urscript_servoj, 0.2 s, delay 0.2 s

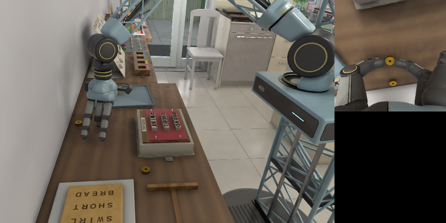R joints 46 55 45 100 -49 45 -50, 728 -161 12, 2 5 -100, 31 95 5, 21, tips 0 -24 158, 30 125 157, 0 20 160, -30 125 156. Torso joints 531. Base. Camera 728 715 545, -23 -84 -48, -97 23 7
servoj([0.8029, 0.9679, 0.7794, 1.7430, -0.8536, 0.7891, -0.8770])
rq_move(220)
set_thumb([0.000, -0.024, 0.158])
set_index([0.030, 0.125, 0.157])
set_middle([0.000, 0.020, 0.160])
set_ring([-0.030, 0.125, 0.156])
set_torso([0.531])
set_base([0.000, 0.000, 0.0000])

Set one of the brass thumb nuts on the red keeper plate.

rq_move(249)
set_thumb([0.000, -0.021, 0.156])
set_index([0.030, 0.118, 0.163])
set_middle([0.000, 0.013, 0.157])
set_ring([-0.030, 0.119, 0.161])
set_base([0.000, 0.000, 0.0001])
